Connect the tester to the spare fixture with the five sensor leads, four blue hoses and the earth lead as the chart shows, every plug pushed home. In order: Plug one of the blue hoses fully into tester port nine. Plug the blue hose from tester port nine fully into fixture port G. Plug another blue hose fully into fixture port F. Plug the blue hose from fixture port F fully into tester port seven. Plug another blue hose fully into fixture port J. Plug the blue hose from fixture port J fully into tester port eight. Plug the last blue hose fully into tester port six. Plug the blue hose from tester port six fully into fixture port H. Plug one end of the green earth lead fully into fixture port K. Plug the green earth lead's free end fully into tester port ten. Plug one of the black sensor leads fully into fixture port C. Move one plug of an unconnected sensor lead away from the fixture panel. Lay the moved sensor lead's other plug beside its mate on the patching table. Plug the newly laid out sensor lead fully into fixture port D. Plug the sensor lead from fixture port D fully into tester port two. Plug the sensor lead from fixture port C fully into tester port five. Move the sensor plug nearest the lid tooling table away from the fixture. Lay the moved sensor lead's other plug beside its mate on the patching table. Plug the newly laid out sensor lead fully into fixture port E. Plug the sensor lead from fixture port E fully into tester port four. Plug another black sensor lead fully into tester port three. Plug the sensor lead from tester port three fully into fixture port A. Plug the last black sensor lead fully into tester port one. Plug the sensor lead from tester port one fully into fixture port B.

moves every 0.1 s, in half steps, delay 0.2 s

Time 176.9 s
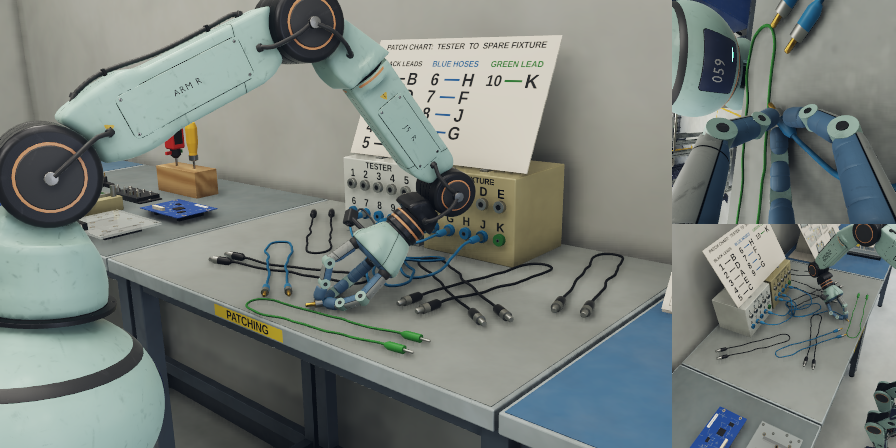C515 R493602512424562480560579516008t500486647i511501644m488501644e487499501

hold
hold
hold
R501488498
R503472499
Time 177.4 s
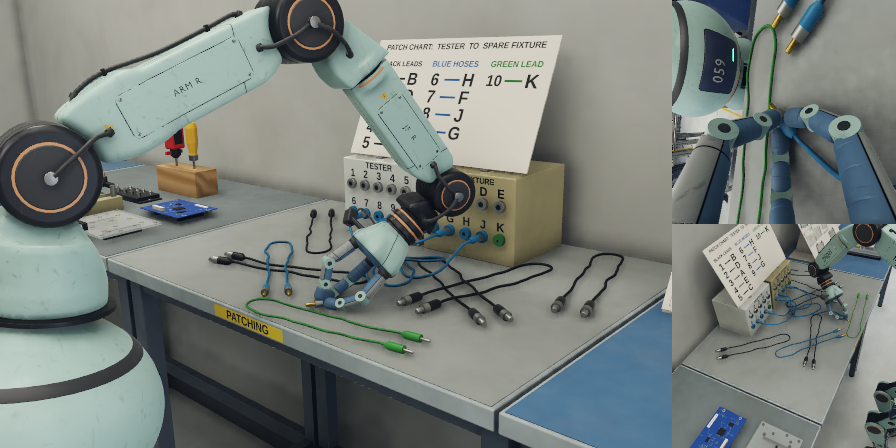C515 R493602512424562480560579516007t500488647i511502644m489502644e487499501

R504456501t500499501
R504450501t500496502
R502468501t500495502
R502488501t500495501
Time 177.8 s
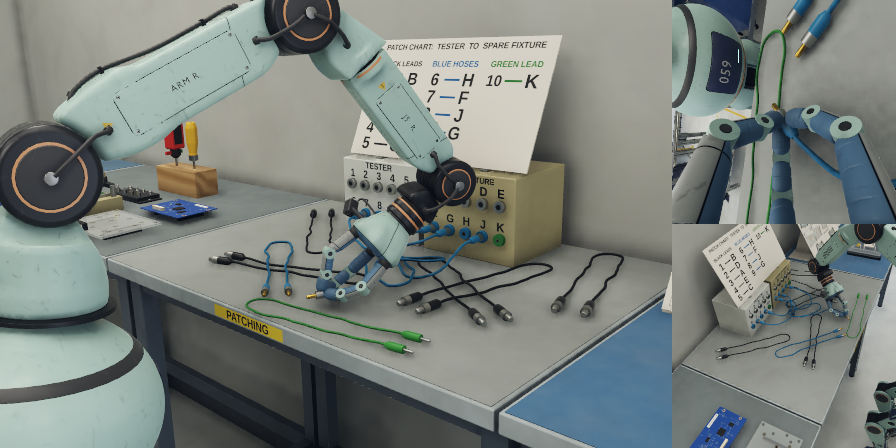C515 R493597512424562480560578516006t500490646i512504644m489503644e485495500

Rt500497500
R500500500t500501499
R500494500
R500468500
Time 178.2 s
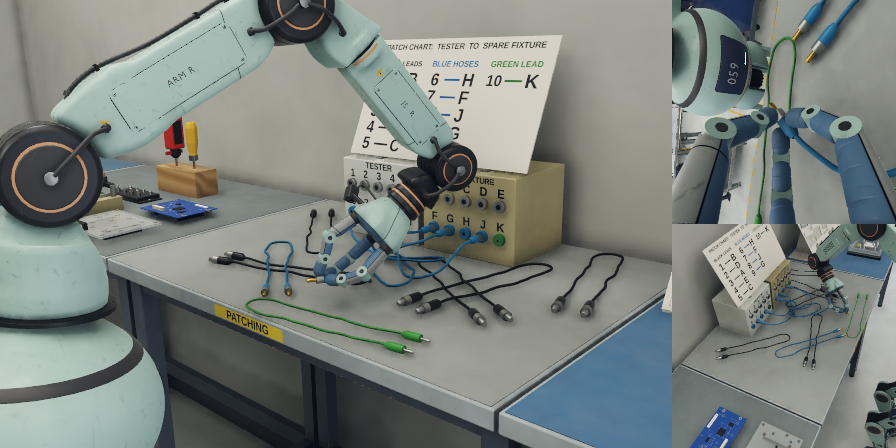C515 R493593512424562480560578516010t500484648i512504644m489503644e484493499

R500442504499502497500
R500430517501514481500
R499434530501526464500
R500446539501534460500
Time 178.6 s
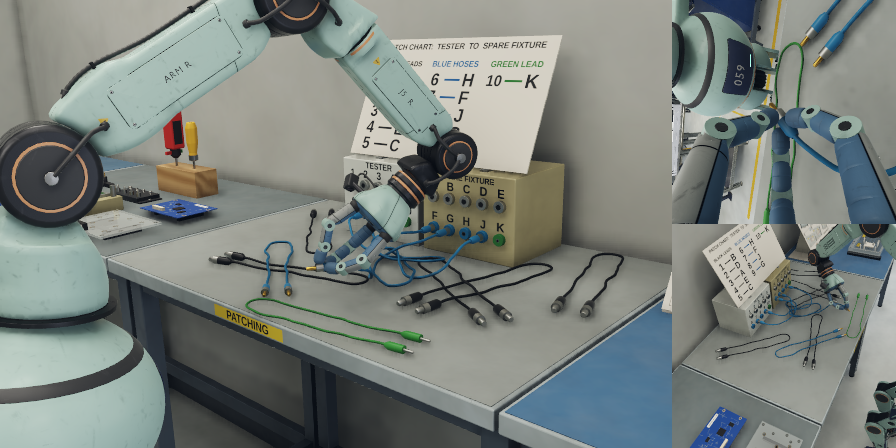C515 R494586513424563480561578515009t500486647i512504644m489503644e482488498

R501460548502538462500
R502470550503540465500
R502476550503542465500
R503480548504544467500
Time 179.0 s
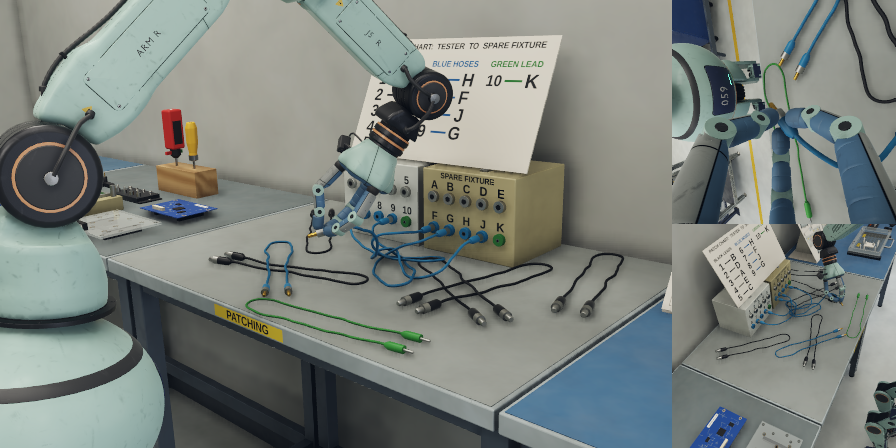C515 R494575521442582497582558499009t500486647i512504644m489503644e468470493

R502480546506546472500
R502482546509550476500
R502484546511550477500
R502486546511550478500
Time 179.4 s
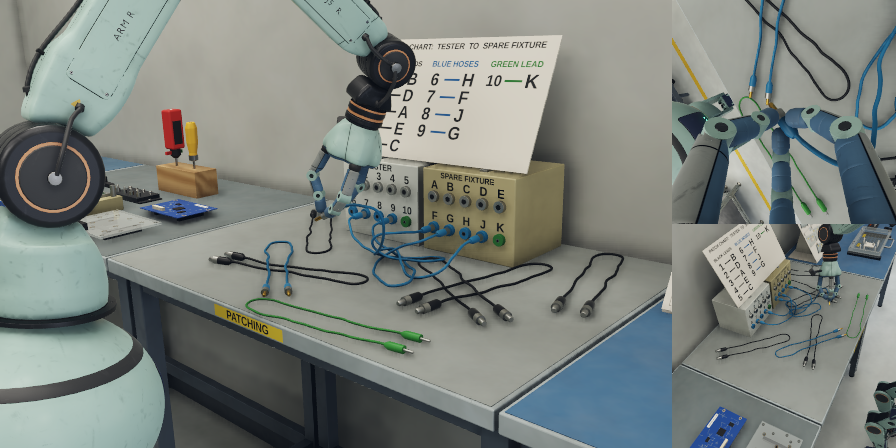C515 R495570533466593514588537471009t500486647i512504644m489503644e455460489

R500490545512552481500
R500496545514550486500
R502500546515550489500
R503506548515552489500
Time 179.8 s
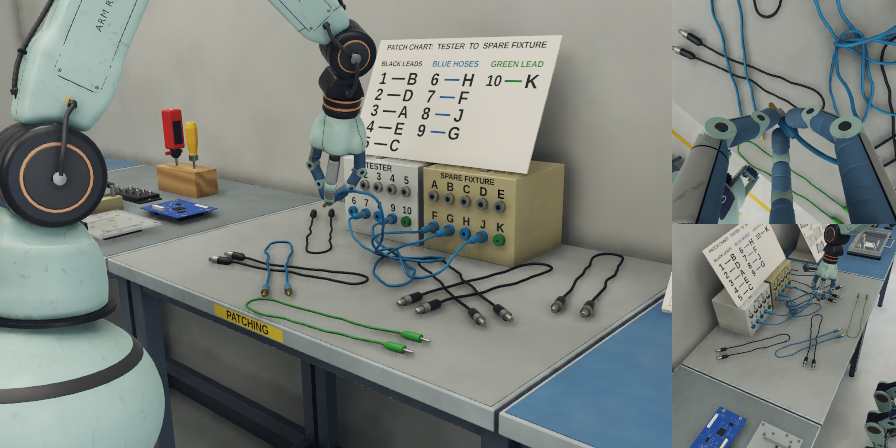C515 R496568543490595530576527441009t500486647i512504644m489503644e445454486

R500512549516552491500
R501518548517552494500
R501522548517552496500
R500526549517552496500
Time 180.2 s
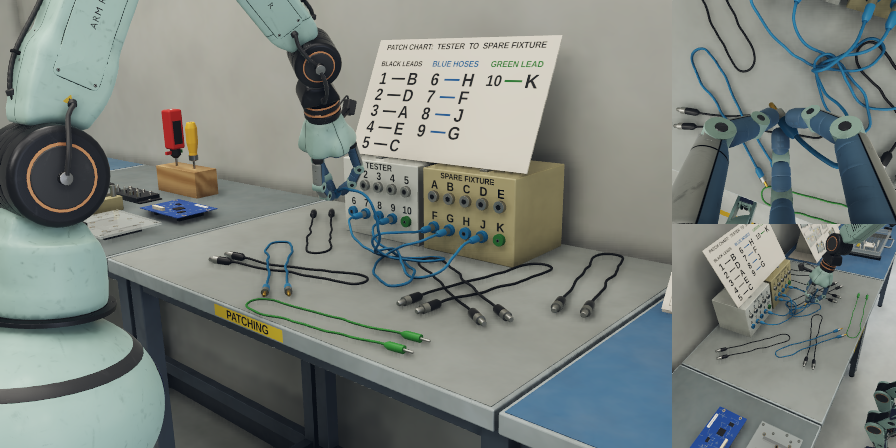C515 R497569554512591540550530419009t500486647i512504644m489502644e441453487

R500528549519550496500
R501530552523550496500
R503532553526550495500
R503532557529546496500
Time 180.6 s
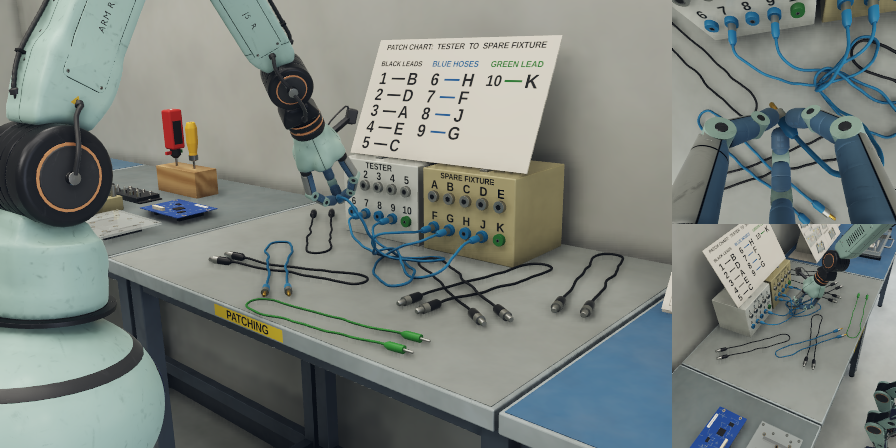C515 R498574565531585543517540410009t500486647i512504644m489502644e442455493

R504534562532544495500
R509538564533544493500
R515542566531542493500
R524542561526534493500
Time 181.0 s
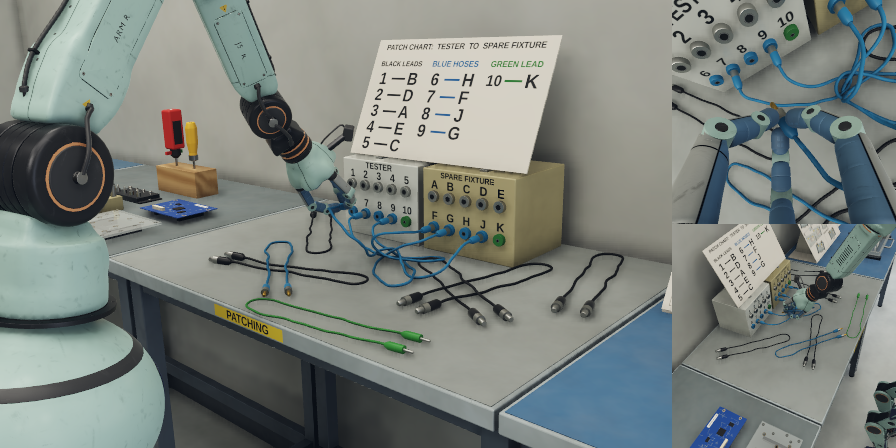C515 R500581577549574545487558420009t500486647i511504644m489502644e444462506

R531540553522526493500
R532532540512514496500
R525524529
R515512517
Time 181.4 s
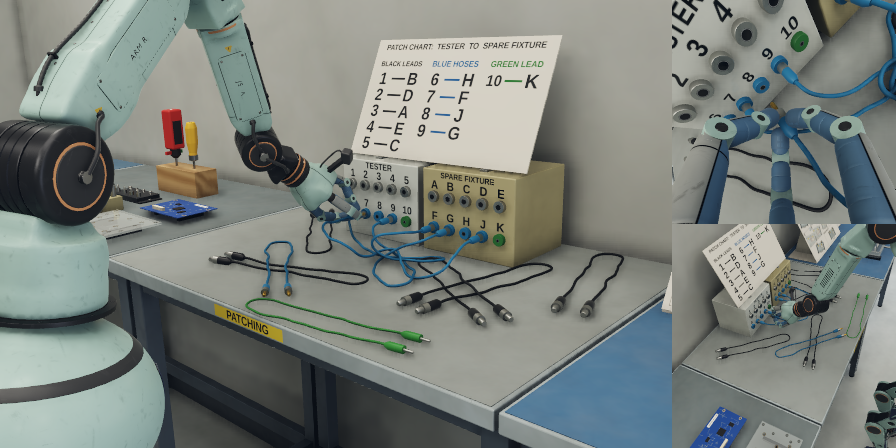C515 R505589590565562544470574439009t500486647i511504644m489502644e447475521

hold
R500500500
hold
R502500501501498498500
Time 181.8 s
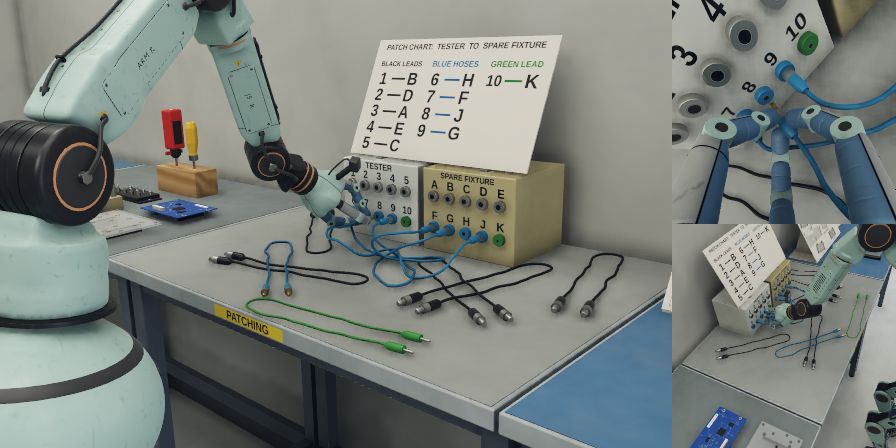C515 R509592594566561543470575441009t500486647i511504644m489502644e449480524

R507496505503494497500
R512494507503492497500
R510498506
R506502507
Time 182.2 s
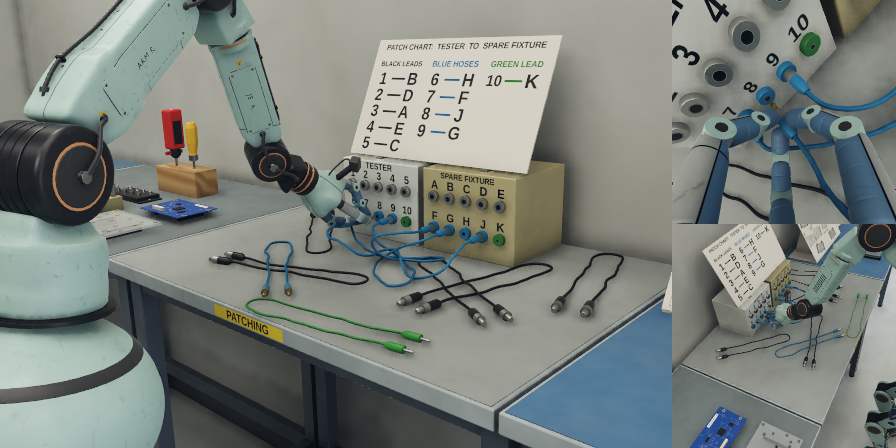C515 R509592594566560546472576441009t500486647i511504644m489502644e449480524

R504506506
R504506506
R504504506
R504502506
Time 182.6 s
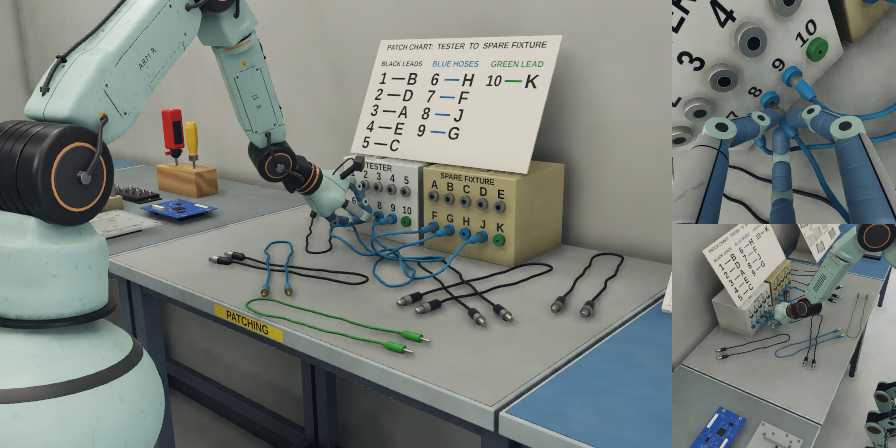C515 R511592595565559547474576441009t500486647i512504644m489503644e450480524

R504500506
R504500506
R504500506
hold
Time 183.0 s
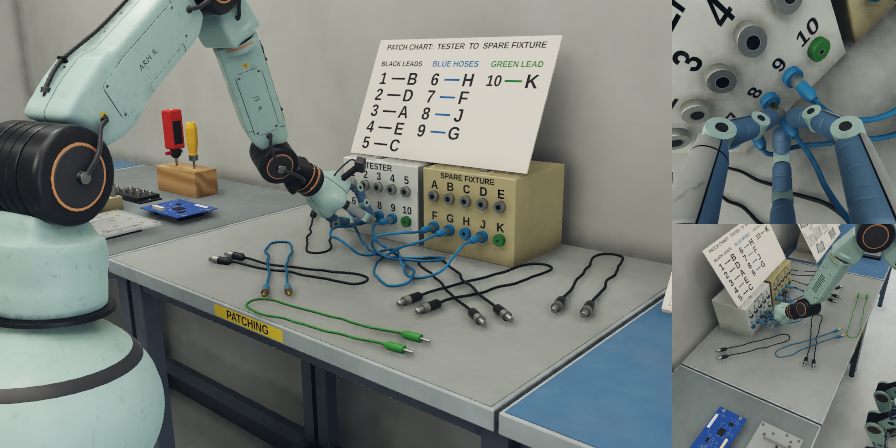C515 R511592596565559547474576441009t500486647i512504644m489503644e450481524

hold
R510500508
R515500512
R513500511
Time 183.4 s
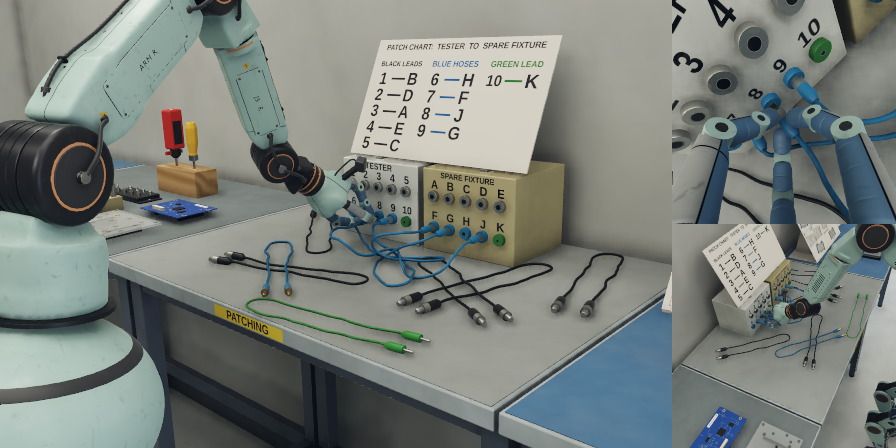C515 R511592596565559547474576441009t500486647i512504644m489504644e450481524

hold
hold
R502500505t500495500i506505503m493505503
R500500500i507506503m492505503
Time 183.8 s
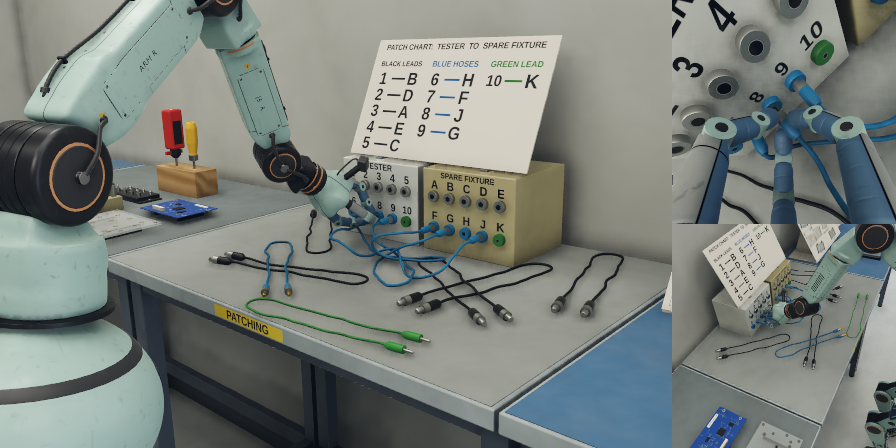C515 R512592597565560547474576440010t500486647i512505644m489506644e451482525

R498502499i507506503m492505503
R495502496i506505502m493503502
R490502494501506498500m494502502
R488504493
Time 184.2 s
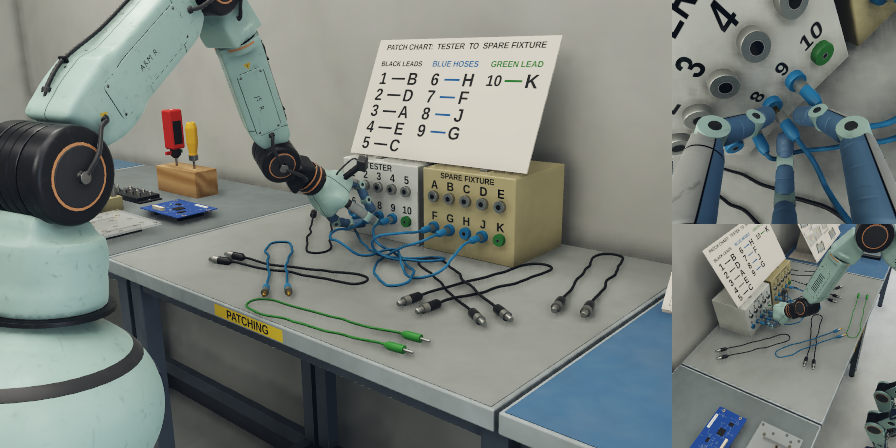C515 R512592596565559548474576441021t500481647i517509647m484510646e451481524

R491504495500504500500
Ri500501500
Ri499500500
Ri497498499m498502501
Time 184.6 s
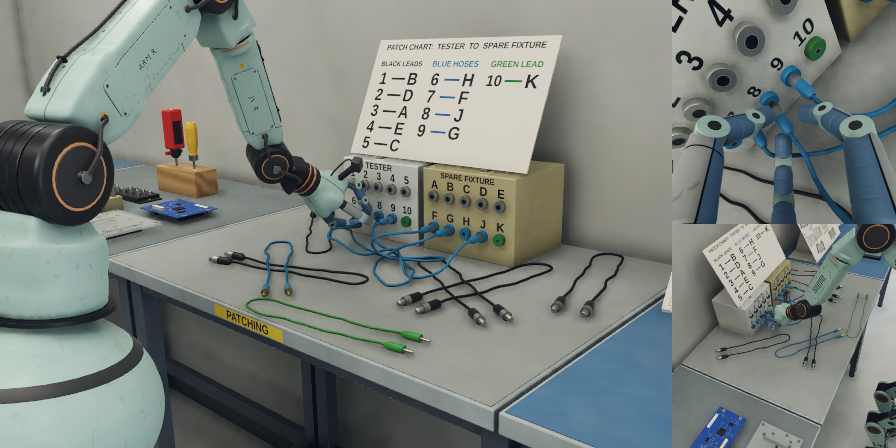C515 R510592595567559546472577442025t500481647i520512648m482510647e449481525

Rt500505500i492495499m509496500
Ri481488490m519490489
Ri481489489m519490489
Ri482489488m518490488
Rt500504498i481491487m519492487
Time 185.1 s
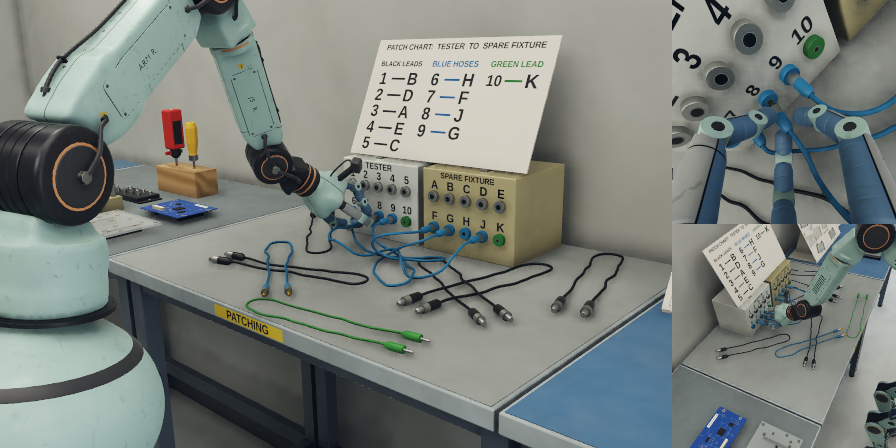C515 R510592595567559546472577442012t500485647i512507646m489506646e449481525

Rt500506497i481492487m519493487
Rt500510495
Rt500512495
Rt500514494i481493488m518494488
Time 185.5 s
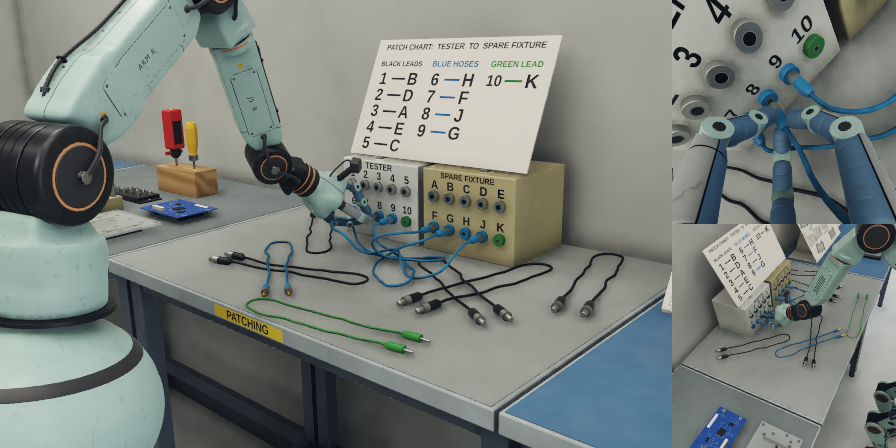C515 R510592595567559546472577442008t500483648i511504644m491503643e449481525

Rt500516493
hold
hold
R505502504
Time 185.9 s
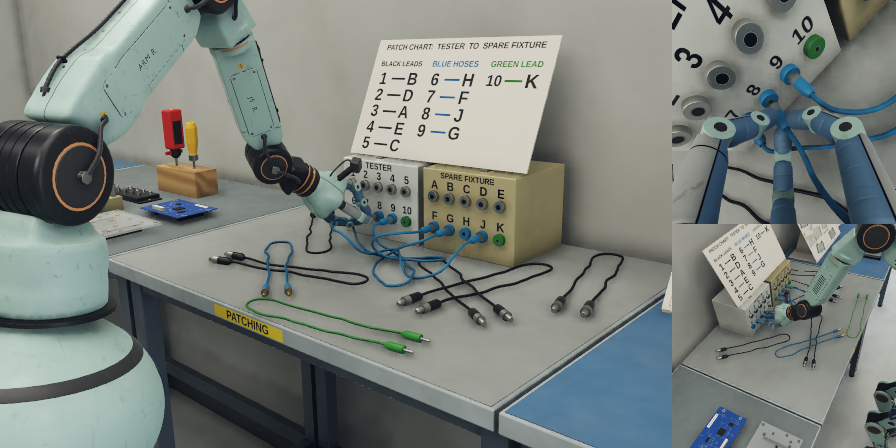C515 R510592595567559546472577442007t500486647i511505644m491504643e449481525

R509502510
R515502512
R516500515
R516500515
R516500515
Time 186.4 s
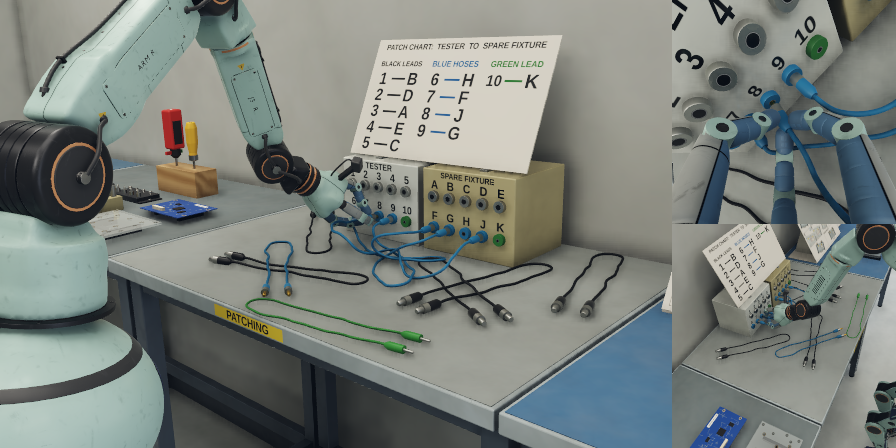C515 R511592596567559546472577442008t500488646i511507644m492506643e450482525

hold
hold
Rt500494502
Rt500491502
